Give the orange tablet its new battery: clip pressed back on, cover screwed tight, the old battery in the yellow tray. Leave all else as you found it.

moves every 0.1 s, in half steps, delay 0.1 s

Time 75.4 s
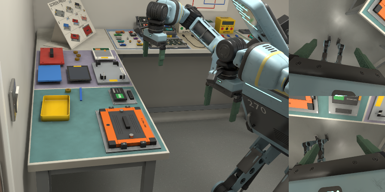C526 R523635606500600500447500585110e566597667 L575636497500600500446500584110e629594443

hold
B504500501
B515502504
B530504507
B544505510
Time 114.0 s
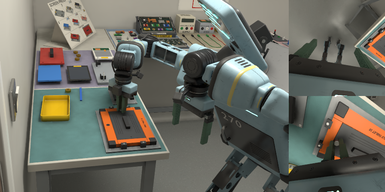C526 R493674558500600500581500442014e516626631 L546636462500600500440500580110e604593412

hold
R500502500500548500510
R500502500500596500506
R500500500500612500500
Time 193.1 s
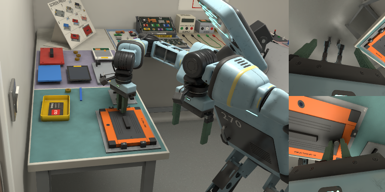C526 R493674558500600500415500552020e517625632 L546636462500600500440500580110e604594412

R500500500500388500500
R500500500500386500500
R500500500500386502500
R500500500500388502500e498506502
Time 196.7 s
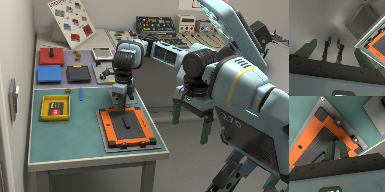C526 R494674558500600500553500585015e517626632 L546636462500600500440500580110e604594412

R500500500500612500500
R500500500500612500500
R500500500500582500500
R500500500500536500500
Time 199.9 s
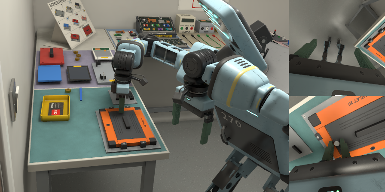C526 R493674558500600500525500403020e517625632 L546636462500600500440500580110e604594412

R500500500500388502500
R500500500500430500491
R500500500500520500500e498506498
R500500500500588500500
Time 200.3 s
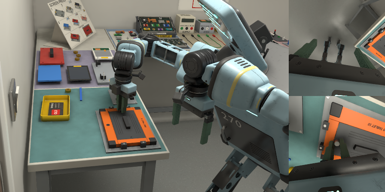C526 R494674558500600500561500421015e517626632 L546636462500600500440500580110e604594412

R500500500500610500500
R500500500500612500500
R500500500500612500495
R500500500500614498504
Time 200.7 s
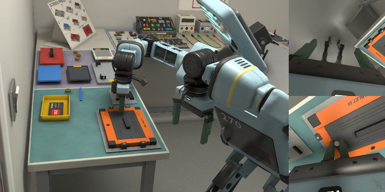C526 R494674558499600500482500402015e517626632 L546636462500600500440500580110e604594412

R500500500500614498500
R500500500500612500500
R500500500500612500500
R500498500500612500500
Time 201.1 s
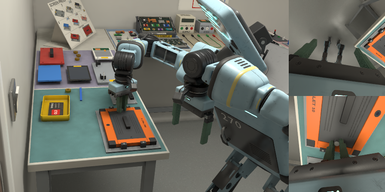C526 R494674558500600500414500450015e517625632 L546636462500600500440500580110e604594412

R500498500500612500500
R500498500500612500500
R500498500498612500500
R500498500498614500500e500508500 Le500500498
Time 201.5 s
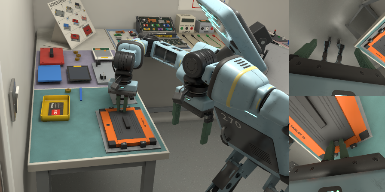C526 R494674558500600500405500532015e517625632 L546636462500600500440500580110e604595412

R500498500500614500500
R500498500500618498500
R500498500498614498500
R500498500500612500500
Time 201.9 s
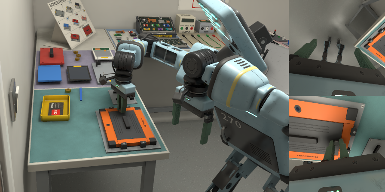C526 R494674558500600500462500593015e517626632 L546636462500600500440500580110e604595412

R500498500500612500500
R500498500500612500500
R500498500500612500500
R500498500500612500500
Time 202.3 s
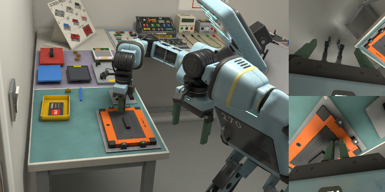C526 R494674558500600500545500589015e517625631 L546636462500600500440500580110e604595412

R500498500498612500500
R500498500498612500500
R500498500500598500500
R500498500500556500500
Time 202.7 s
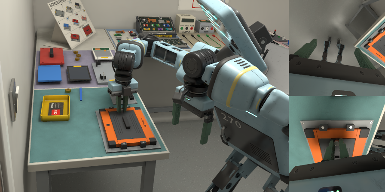C526 R494674558500600500596500529015e517625632 L546636462500600500440500580110e604595412

R500498500500518500500
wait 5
R500496500
hold
hold
R500496500500452500510
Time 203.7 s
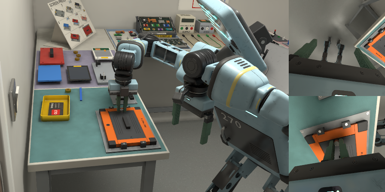C526 R494674558500600500598500521015e517625632 L546636462500600500440500580110e604595412

R500496500500406500505
R500498500500390500500
R500502500502388500500
R500502500502386500500
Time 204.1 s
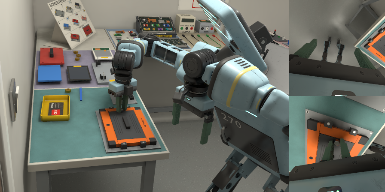C526 R493674558500600500555500584020e517625631 L546636462500600500440500580110e604595412

R500500500500386500500
R500500500500388500500
R500500502500388500500
R500500500500388500500
